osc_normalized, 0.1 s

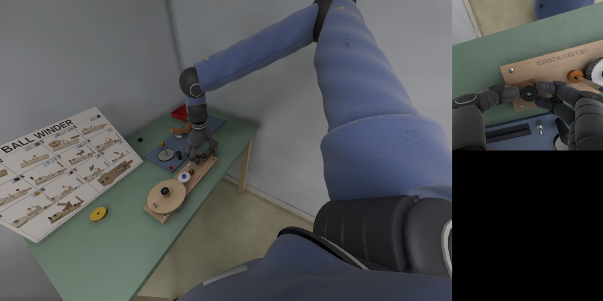R 623 -170 37, -1 1 -100, -24 97 1, 27, tips 0 -26 159, 15 24 160, -15 24 160. Base. Camera 129 -42 577, 63 -32 -70, -45 -89 0

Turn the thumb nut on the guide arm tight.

[0.002, 0.003, -0.002, -0.001, -0.005, 0.284, 0.64, 0.000, 0.000, 0.000, 0.000, 0.000, 0.000, 0.000, 0.000, 0.000, 0.000, 0.000, 0.000]
